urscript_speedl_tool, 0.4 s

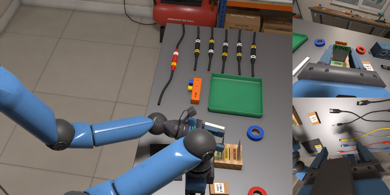R 117 983 550, 0 100 0, -8 0 -100, 94. L 239 1099 813, 96 25 -13, -14 0 -99, 50. Camera 2062, -1 74 68, 100 1 0

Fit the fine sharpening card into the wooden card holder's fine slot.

speedl(in_tool([0.000, 0.000, 0.000, 0.00, 0.00, 0.00]), a=5) # right
rq_move(0) # right
speedl(in_tool([-0.021, 0.001, 0.004, 0.00, 0.00, 0.00]), a=5) # left
rq_move(135) # left
